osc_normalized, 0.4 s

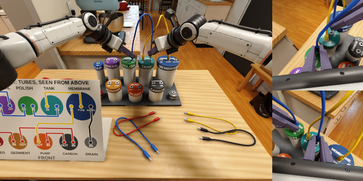R 744 -79 219, 66 38 -64, 50 -86 1, 12. L 748 27 203, 46 -56 -69, -77 -64 1, 13. Base. Head 0 43. Camera 152 0 511, 73 0 -68, 0 -100 0

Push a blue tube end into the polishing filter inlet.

[0.000, 0.000, -0.118, 0.000, 0.000, 0.000, 1.00, 0.002, 0.000, -0.153, 0.000, 0.000, 0.000, 1.00, 0.000, 0.000, 0.000, 0.000, 0.000]
